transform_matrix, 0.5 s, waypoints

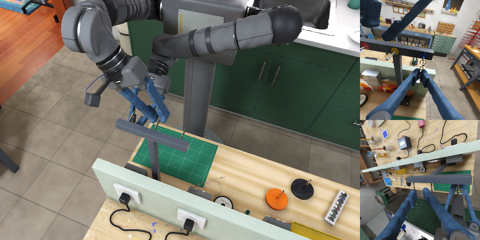R 640 24 435, -1 53 -85, -10 -85 -52, 18. L 618 -60 333, 92 -7 -39, -8 -100 0, 2. Camera 1018 183 957, -58 -16 -80, -29 96 2
right matrix: 0.995 -0.100 -0.013 0.640 -0.078 -0.846 0.528 0.024 -0.064 -0.524 -0.849 0.435; gripper: 0.018
left matrix: 0.386 -0.077 0.919 0.618 -0.030 -0.997 -0.071 -0.060 0.922 0.000 -0.388 0.333; gripper: 0.002

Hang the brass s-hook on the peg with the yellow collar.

right matrix: 0.995 -0.100 -0.013 0.639 -0.078 -0.846 0.528 0.024 -0.064 -0.524 -0.849 0.428
left matrix: 0.387 -0.079 0.919 0.602 -0.029 -0.997 -0.073 -0.059 0.922 0.001 -0.388 0.340; gripper: 0.000
